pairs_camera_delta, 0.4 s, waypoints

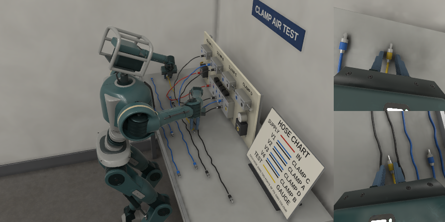R 160 97 1952, -7 100 5, -96 -5 -28, 24. L 8 -254 2468, -7 42 90, 98 -13 14, 32. Base. Camera 1228, -4 -82 -58

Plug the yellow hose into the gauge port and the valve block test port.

R: position x=-4 y=+4 z=+1 rotation rx=+2.6 ry=+7.5 rz=-10.8 grip=-1 | L: position x=+0 y=+0 z=+0 rotation rx=+0.0 ry=+0.0 rz=+0.1 | base forward=+0 left=+0 turn_left=+0.0
